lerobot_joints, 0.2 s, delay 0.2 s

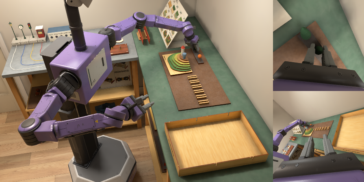R joints 130 81 62 109 141 59 -52, 504 -215 1215, 32 90 -30, 81 -42 -40, 30. L joints 91 76 69 57 77 59 41, 521 718 895, 32 25 -91, 92 -30 24, 24. Torso joints 770. Base. Camera 832 -1015 2053, -32 67 -67, 92 38 -6
{"right_j1.pos": 130.4, "right_j2.pos": 81.1, "right_j3.pos": 61.8, "right_j4.pos": 109.5, "right_j5.pos": 141.3, "right_j6.pos": 58.7, "right_j7.pos": -51.9, "right_grip.pos": 31, "left_j1.pos": 90.5, "left_j2.pos": 76.5, "left_j3.pos": 69.4, "left_j4.pos": 56.7, "left_j5.pos": 77.0, "left_j6.pos": 59.1, "left_j7.pos": 41.5, "left_grip.pos": 26, "t1.pos": 770.1, "forward.pos": 0.0, "left.pos": 0.0, "turn_left.pos": 0.0}

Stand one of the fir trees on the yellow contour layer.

{"right_j1.pos": 130.4, "right_j2.pos": 81.2, "right_j3.pos": 61.8, "right_j4.pos": 109.5, "right_j5.pos": 141.3, "right_j6.pos": 58.7, "right_j7.pos": -51.9, "right_grip.pos": 31, "left_j1.pos": 97.0, "left_j2.pos": 79.2, "left_j3.pos": 70.2, "left_j4.pos": 59.0, "left_j5.pos": 72.0, "left_j6.pos": 66.0, "left_j7.pos": 36.3, "left_grip.pos": 18, "t1.pos": 770.1, "forward.pos": 0.0, "left.pos": 0.0, "turn_left.pos": 0.0}
